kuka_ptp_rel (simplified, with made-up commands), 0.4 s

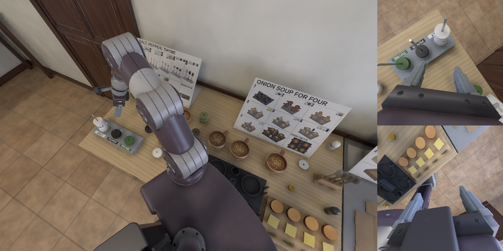R joints 38 -12 15 132 -1 44 -38, 239 -331 1174, 0 -1 -100, 0 -100 1, 94. L joints 92 39 23 82 -44 36 -72, -44 664 1022, -41 13 -90, 29 96 1, 68. Torso joints 831. Base. Head 55 60. Camera -22 57 1690, 29 41 -87, 82 -57 0

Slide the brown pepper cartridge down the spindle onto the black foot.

R: PTP_REL {A1 -0.06, A2 -0.01, A3 0.00, A4 0.01, A5 -0.01, A6 0.01, A7 0.07}
L: PTP_REL {A1 -10.56, A2 -9.52, A3 8.88, A4 9.98, A5 -7.93, A6 -3.83, A7 16.94}
